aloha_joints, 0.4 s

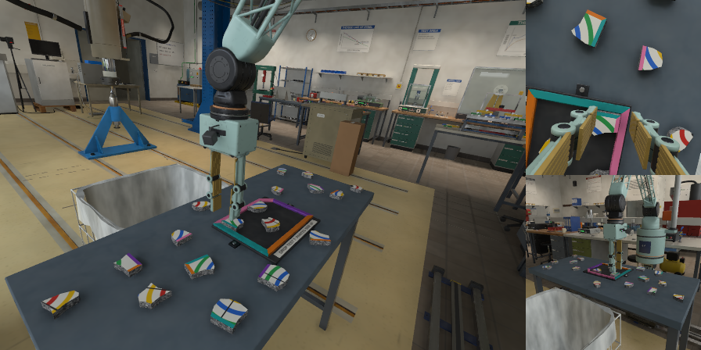R joints -11 50 98 0 33 -84, 832 158 927, 0 1 -100, 100 8 0, 54. Torso joints 223. Camera 423 563 1258, 54 -75 -37, -78 -62 9
[-0.192, 0.868, 1.703, 0.008, 0.568, -1.463, 0.31, 0.223]

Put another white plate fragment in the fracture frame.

[-0.282, 0.930, 1.552, 0.004, 0.659, -1.352, 0.31, 0.223]
